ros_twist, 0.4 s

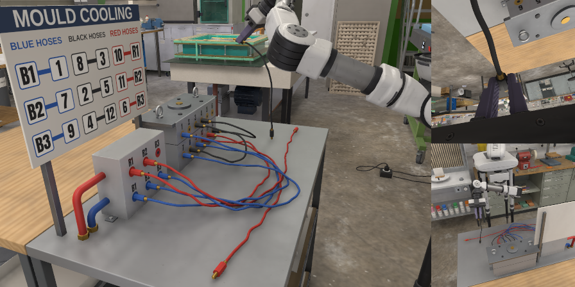R 804 -277 372, 69 -9 -72, 14 99 0, 15. Base. Camera 424 891 489, 35 -85 -38, -93 -38 -2

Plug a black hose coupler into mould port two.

twist: {linear: {x: 0.022, y: 0.200, z: -0.139}, angular: {x: 0.03, y: 0.23, z: 0.28}}
gripper: {position: 0.000}
cmd_vel: {linear: {x: 0.000, y: 0.000}, angular: {z: 0.000}}
